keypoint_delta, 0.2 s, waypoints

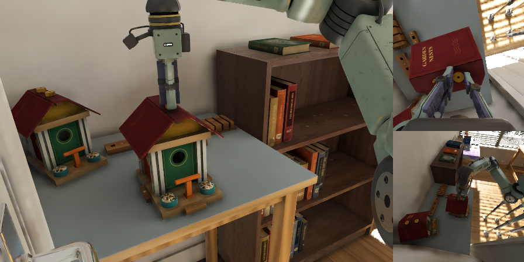R -65 200 617, 0 100 0, 18 0 -98, 22. Base. Camera 432, -2 41 91, 100 4 0

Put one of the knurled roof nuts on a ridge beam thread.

R500500499477500501524500497 B500500500
